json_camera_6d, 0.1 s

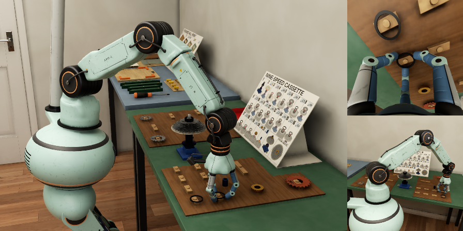R 145 253 1382, 1 94 34, 61 -28 74, 38, tips 0 -26 147, 24 14 147, -23 14 147. Base. Camera 718, -1 -94 -33
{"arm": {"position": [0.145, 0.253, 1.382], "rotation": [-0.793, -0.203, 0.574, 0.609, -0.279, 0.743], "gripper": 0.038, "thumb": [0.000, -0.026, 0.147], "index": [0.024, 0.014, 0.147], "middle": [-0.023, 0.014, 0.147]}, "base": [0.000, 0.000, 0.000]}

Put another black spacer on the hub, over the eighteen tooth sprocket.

{"arm": {"position": [0.145, 0.253, 1.382], "rotation": [-0.793, -0.203, 0.574, 0.609, -0.279, 0.743], "gripper": 0.023, "thumb": [0.000, -0.024, 0.146], "index": [0.019, 0.012, 0.145], "middle": [-0.019, 0.011, 0.145]}, "base": [0.000, 0.000, 0.000]}
